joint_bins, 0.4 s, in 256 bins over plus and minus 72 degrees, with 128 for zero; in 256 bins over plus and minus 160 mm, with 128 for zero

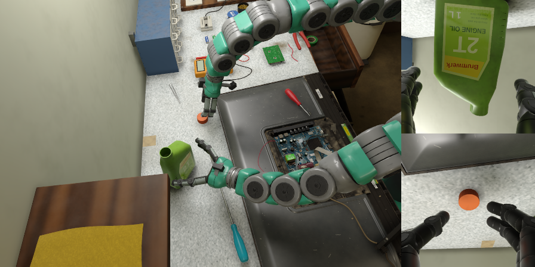R joints 8 25 -7 3 2 24 -84, 919 -167 74, 31 2 -95, -1 100 2, 52, tips 0 -35 146, 12 34 146, -12 34 146. L joints -14 24 15 13 -81 -15 -38, 990 83 131, 79 -57 -23, 58 82 -2, 126, tips 0 75 146, 12 -74 147, -12 -74 147. Camera 904 526 939, 4 -56 -83, -99 11 -12

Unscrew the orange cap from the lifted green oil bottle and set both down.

129 124 128 131 132 128 127 106 128 128 128 128 128 128 128 128 128 132 122 131 134 123 128 117 255 128 128 128 128 128 128 128 128 128
